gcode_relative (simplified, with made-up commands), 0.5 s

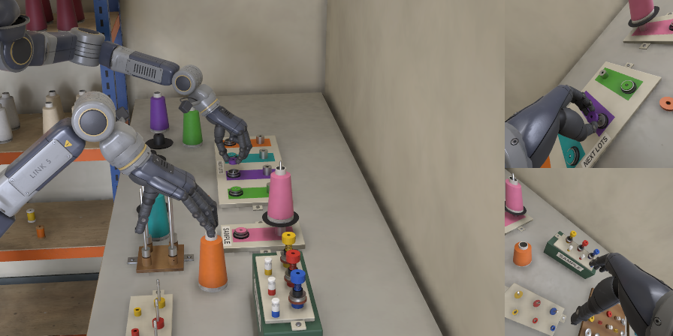R 478 -405 1087, 0 0 -100, 100 -1 0, 96, tips 15 -12 123, 21 106 124, 4 106 125, -13 107 122, -28 104 102. L 608 291 903, 4 -1 -100, -94 34 -4, 18, tips 15 -31 124, 23 -64 125, 6 -63 126, -10 -43 56, -22 -41 51. Base. Camera 530 -1515 1693, 6 91 -41, 100 -8 -1

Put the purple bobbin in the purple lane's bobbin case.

T2 G91 G1 X0.9 Y-1.1 Z-21.0 A0.0 B0.0 C0.0 S3.0
